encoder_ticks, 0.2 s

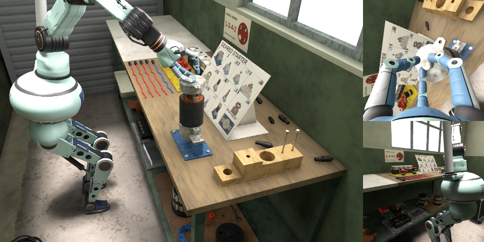R joints 66 40 60 54 56 104, 427 -597 1073, 69 -14 -71, -70 13 -70, 22, tips 0 -16 144, 19 8 146, -18 8 145. Torso joints 216. Base. Camera 81 -1484 1509, 27 79 -55, 95 -32 0
2795,2500,2734,2659,2690,3236,22,0,-16,144,19,8,146,-18,8,145,216,0,0,2048

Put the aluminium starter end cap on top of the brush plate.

2795,2502,2742,2664,2684,3227,7,0,-17,144,11,6,143,-11,7,143,216,0,0,2048
